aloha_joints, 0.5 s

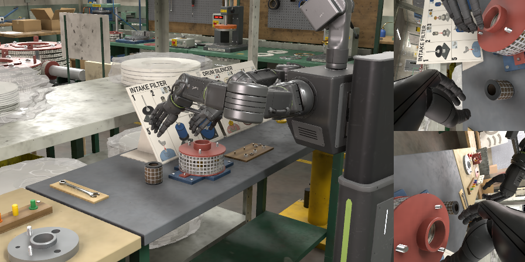R joints 88 -5 -88 102 53 -57 2, 379 251 149, 53 14 -83, -23 97 1, 72, tips 13 -3 104, 18 82 105, 4 81 105, -11 82 102, -23 82 89. L joints 70 122 -68 138 77 -43 -12, 353 447 181, 26 45 -85, -86 50 0, 14, tips 13 -26 104, 17 -53 105, 3 -53 105, -10 -53 102, -23 -55 92. Torso joints 639. Base. Camera -868 1276 614, 75 -60 -28, -62 -78 1
[1.216, 2.138, -1.184, 2.416, 1.336, -0.748, -0.212, 0.18, 0.013, -0.026, 0.104, 0.017, -0.053, 0.105, 0.003, -0.053, 0.105, -0.010, -0.053, 0.102, -0.023, -0.055, 0.092, 1.528, -0.088, -1.528, 1.779, 0.931, -0.991, 0.032, 0.90, 0.013, -0.003, 0.104, 0.018, 0.082, 0.105, 0.004, 0.081, 0.105, -0.011, 0.082, 0.102, -0.023, 0.082, 0.089, 0.639, 0.000, 0.000, 0.000]

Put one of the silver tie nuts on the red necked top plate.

[1.214, 2.136, -1.197, 2.418, 1.320, -0.739, -0.204, 0.18, 0.013, -0.026, 0.104, 0.017, -0.053, 0.105, 0.003, -0.053, 0.105, -0.010, -0.052, 0.102, -0.023, -0.055, 0.092, 1.640, -0.086, -1.515, 1.774, 1.035, -0.975, 0.044, 0.90, 0.013, -0.004, 0.104, 0.018, 0.082, 0.104, 0.004, 0.082, 0.105, -0.010, 0.081, 0.102, -0.023, 0.082, 0.089, 0.643, 0.000, 0.000, 0.000]
